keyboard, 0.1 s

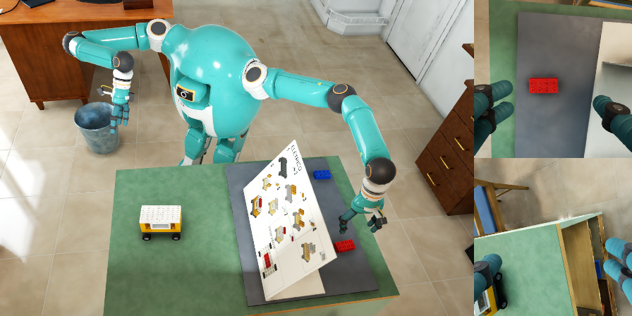R -370 944 954, -14 88 -45, 2 45 89, 99, tips 0 -59 146, 12 58 147, -12 58 147. L 436 916 548, 5 99 -14, -98 2 -17, 77, tips 0 48 146, 12 -46 147, -12 -46 147. Base. Camera 1964, 6 75 66, 100 -8 0

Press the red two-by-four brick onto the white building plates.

L> d4 f21 w7 i2 q1 j1
